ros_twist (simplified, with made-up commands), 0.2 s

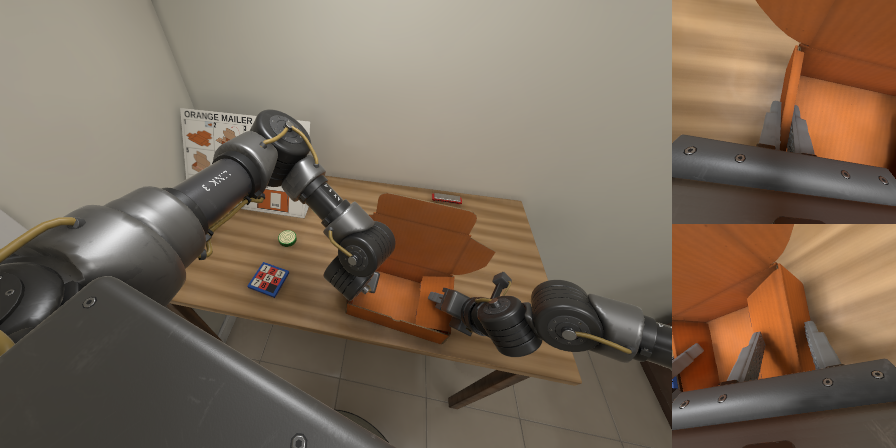R 496 -63 62, 45 37 -81, 13 -93 -35, 50. L 475 152 44, 49 8 -87, 13 -99 -1, 9. Base. Head 27 49. Camera 119 35 688, 58 29 -76, 45 -89 0

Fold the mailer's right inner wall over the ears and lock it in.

right_twist: {linear: {x: 0.013, y: -0.002, z: -0.020}, angular: {x: -0.74, y: -0.12, z: 0.00}}
right_gripper: {position: 0.040}
left_twist: {linear: {x: 0.000, y: 0.000, z: 0.000}, angular: {x: 0.00, y: 0.00, z: 0.00}}
left_gripper: {position: 0.007}
cmd_vel: {linear: {x: 0.000, y: 0.000}, angular: {z: 0.00}}
head: {pan: 0.00, tilt: 0.00}
